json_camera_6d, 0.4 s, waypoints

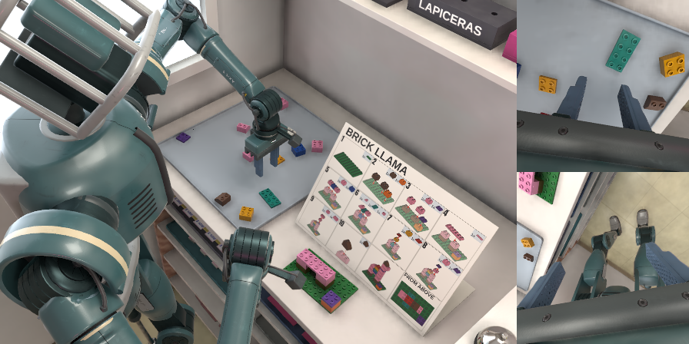R -22 223 1055, -5 49 87, -8 87 -49, 110. L 22 -14 1471, 2 70 71, -72 50 -48, 43. Base. Camera 1120, -1 -71 -71
{"right": {"position": [-0.022, 0.223, 1.055], "rotation": [0.996, 0.093, 0.006, -0.078, 0.866, -0.494], "gripper": 0.110}, "left": {"position": [0.022, -0.014, 1.471], "rotation": [0.693, 0.505, -0.515, -0.721, 0.500, -0.479], "gripper": 0.043}, "base": [0.000, 0.000, 0.000]}

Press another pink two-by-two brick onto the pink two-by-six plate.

{"right": {"position": [-0.022, 0.223, 1.055], "rotation": [0.996, 0.093, 0.006, -0.078, 0.866, -0.494], "gripper": 0.110}, "left": {"position": [-0.024, -0.079, 1.578], "rotation": [0.699, 0.501, -0.510, -0.715, 0.505, -0.484], "gripper": 0.043}, "base": [0.000, 0.000, 0.000]}
